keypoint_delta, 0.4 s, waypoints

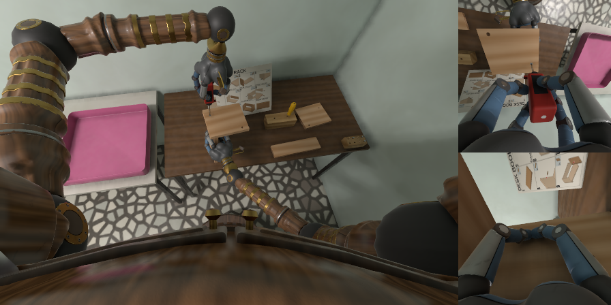R -92 879 532, -42 3 91, -75 55 -37, 16, tips 0 -19 174, 13 -10 173, -3 17 176, -16 7 175. L -75 603 547, -18 98 4, -48 -5 -88, 28, tips 0 20 175, 11 -17 170, -27 -27 176, -35 13 179. Base. Camera 1081, 0 91 42, 100 0 0

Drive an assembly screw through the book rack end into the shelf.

R501502500483511492507495503t494524484i469530474m518458459r536473468 L498492501510501512496500486t500471480i471517475m527549465r557487461 B500500500
